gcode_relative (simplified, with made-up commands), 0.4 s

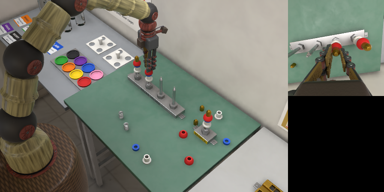R 674 90 162, 0 0 -100, 13 99 0, 22. Base. Camera -88 -809 1203, 43 53 -73, 76 -65 -3

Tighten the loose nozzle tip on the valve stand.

G91 G1 X-0.4 Y0.0 Z0.0 A0.0 B0.0 C1.8 S0.0
